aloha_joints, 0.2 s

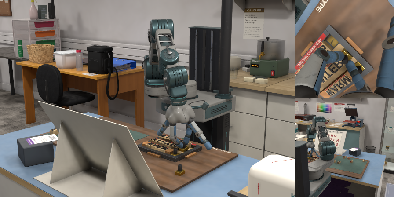R joints 11 -59 39 88 -14 57 61, 462 317 62, -16 2 -99, 99 -1 -16, 12, tips 0 -15 158, 119 0 142, 0 16 158, -119 0 143. Torso joints 571. Base. Camera 1594 1189 585, -71 -66 -24, -68 73 -1
[0.188, -1.032, 0.688, 1.531, -0.246, 1.001, 1.062, 0.07, 0.000, -0.015, 0.158, 0.119, 0.000, 0.142, 0.000, 0.016, 0.158, -0.119, 0.000, 0.143, 0.571, 0.000, 0.000, 0.000]

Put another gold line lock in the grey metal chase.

[0.189, -1.037, 0.688, 1.534, -0.235, 0.995, 1.056, 0.00, 0.000, -0.013, 0.157, 0.119, 0.000, 0.142, 0.000, 0.012, 0.156, -0.119, 0.000, 0.142, 0.572, 0.000, 0.000, 0.000]
